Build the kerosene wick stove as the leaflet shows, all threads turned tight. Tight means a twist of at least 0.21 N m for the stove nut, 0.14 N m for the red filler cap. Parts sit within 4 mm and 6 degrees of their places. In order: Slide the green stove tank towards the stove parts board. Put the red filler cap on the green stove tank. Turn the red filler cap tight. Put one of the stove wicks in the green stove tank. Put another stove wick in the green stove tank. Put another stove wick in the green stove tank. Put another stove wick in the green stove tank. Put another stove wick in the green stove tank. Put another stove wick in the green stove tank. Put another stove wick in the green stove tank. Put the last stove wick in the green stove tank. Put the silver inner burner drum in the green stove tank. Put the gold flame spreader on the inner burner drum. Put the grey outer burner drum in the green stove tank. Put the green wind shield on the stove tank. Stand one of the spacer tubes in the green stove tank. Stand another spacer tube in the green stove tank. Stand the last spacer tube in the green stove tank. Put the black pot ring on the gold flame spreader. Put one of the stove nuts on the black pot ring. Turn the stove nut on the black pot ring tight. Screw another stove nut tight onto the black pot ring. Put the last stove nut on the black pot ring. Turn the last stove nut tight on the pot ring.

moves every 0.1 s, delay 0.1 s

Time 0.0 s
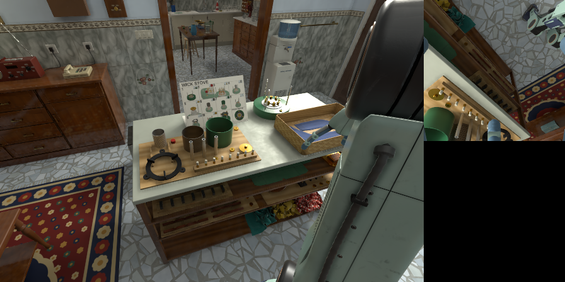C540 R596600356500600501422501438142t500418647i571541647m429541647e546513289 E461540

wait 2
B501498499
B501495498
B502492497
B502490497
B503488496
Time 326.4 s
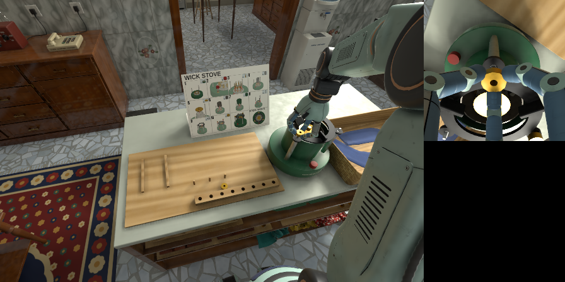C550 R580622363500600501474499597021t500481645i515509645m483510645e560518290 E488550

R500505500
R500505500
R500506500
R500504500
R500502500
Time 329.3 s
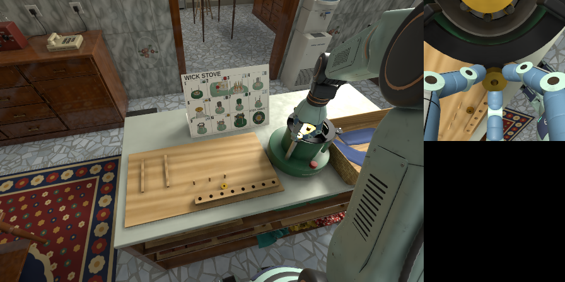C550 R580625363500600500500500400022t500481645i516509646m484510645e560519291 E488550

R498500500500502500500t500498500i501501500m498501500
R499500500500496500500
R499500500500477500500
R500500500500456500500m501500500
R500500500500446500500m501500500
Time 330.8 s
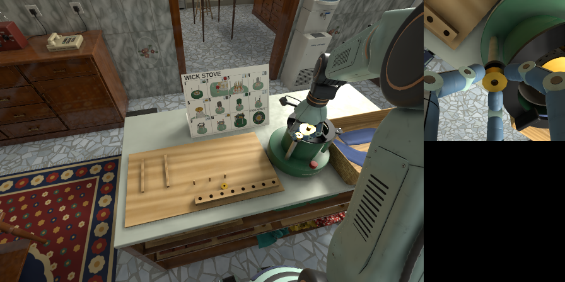C550 R580625363501600501577499564025t500480645i518510646m482512646e560519291 E488550

R500499500500444500500
R501499500500445500500
R500500501499445500500m502500500
R500500500499445500500
R500500500500444500500m501500500
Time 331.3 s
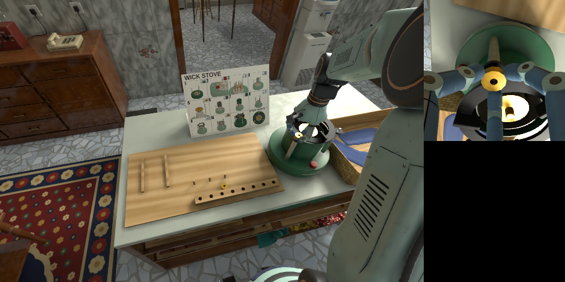C550 R580625363500600501495499600025t500479646i517510646m482511645e560519291 E488550

R500500500500444501500t500501499
R500500500500445501500t500501499
R501500501500445500500
R501500501500444500500t500502499
R500500500500445500500
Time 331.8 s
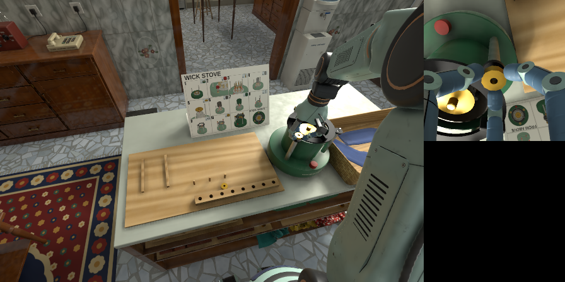C550 R580625364499600500407499537025t500479645i518511646m483511645e560519291 E488550

R500500500500445500500i500499500
R500500500500445500500
R500500500500444500500t500502500i499499499
R500500500500445500500t500501500
R500500500500448500500t500498502i501500500m501498502
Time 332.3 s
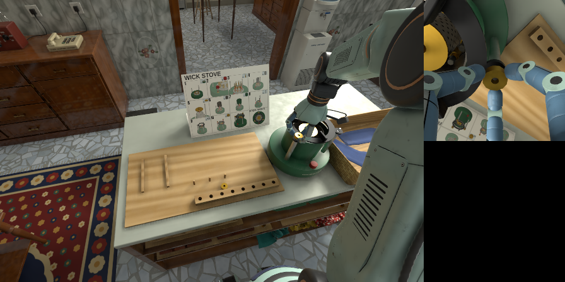C550 R581625363500600500415500447025t500480645i518511646m483511645e560519291 E488550

R500500500499467500500t500496502
Rt500499501i498499500m500499500
Rt500505498i492495497m506496496
Rt500511496i487492494m512494493
Rt500510495i487492493m513493493
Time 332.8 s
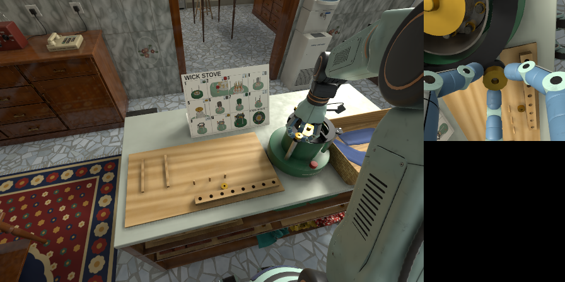C550 R581624363500600499451499413025t500479646i518510646m482510646e560519292 E488550

Rt500506497i490494495m510495495
Rt500506497m510495495
Ri489494495
Ri489494494m511495494
Rt500507497
Ri488494494
Rm512495494
R500499501i488493494
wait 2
R500499501501524500500
R500499501501549500500i487493493
R500499500500559500500
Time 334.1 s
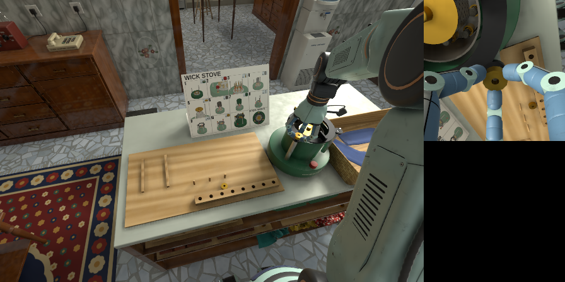C550 R580625364500600499431500427022t500481645i517509646m484510645e560519292 E488550

R500499500500560500500i486494493m511493494
R500499501500560500500
R500499501500560499500
R500499500500559499500
R500499500500559500500
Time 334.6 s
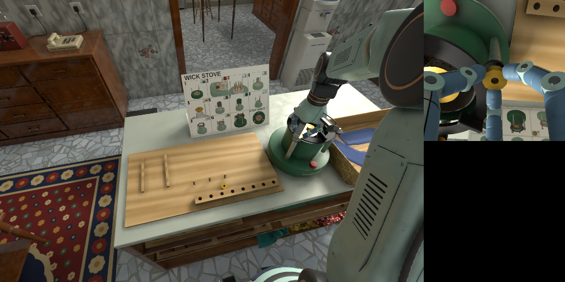C550 R581625364500600499405500530021t500481645i517509646m484509645e560519292 E488550

R500499501500560500500
R500499501500559499500t500508496i486495493m510495495
R500499500500559499500
R500499500501560500500
R500499501501559500500
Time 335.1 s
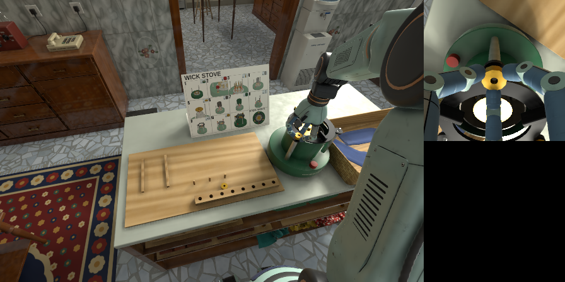C550 R581625363499600501497499600021t500480645i516508645m484508645e560519291 E488550

R500499501500559499500
R500499501500560499500
R500499501500559500500
R500499501500559500500
R500499501500560500500
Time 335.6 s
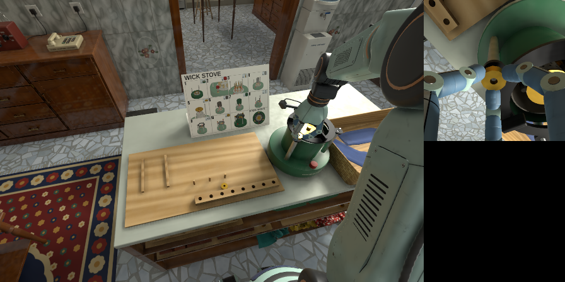C550 R581625364500600500582500557022t500480645i516509645m483508645e560519291 E488550

R500499501500559499500
R500499501500560499500i488495494m512496494
R500499501500560499500
R500499501501559499500
R500499501501559499500
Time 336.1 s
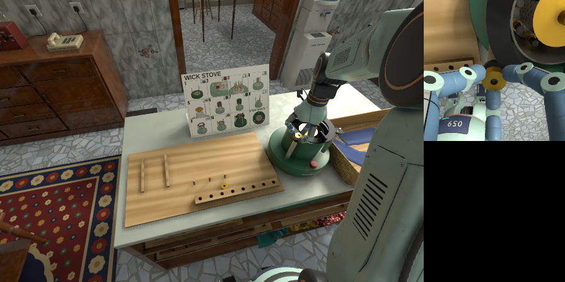C550 R581625363501600500587499451022t500481645i515509645m482508645e560519292 E488550

R500499501500559500500
R500499501500559500500
R500499501500555499500t500505498i491495496m510496496
R500499500500535499500t500502500i497498499m503498499
R500499500500508500500t500499500i501500500m499500500
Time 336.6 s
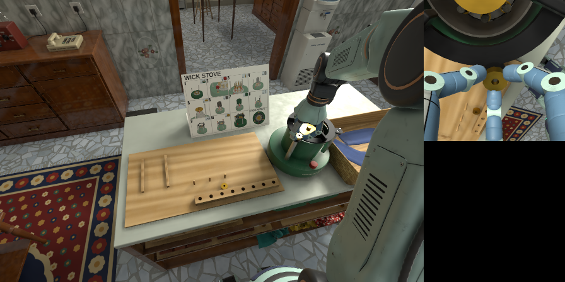C550 R581625364501600499498499400022t500481645i517510646m483510645e560519292 E488550

R500499500500477500500t500499500
R500500500500453500500
R500500500500442501500
R500500500500440501500
R500500500500441500500
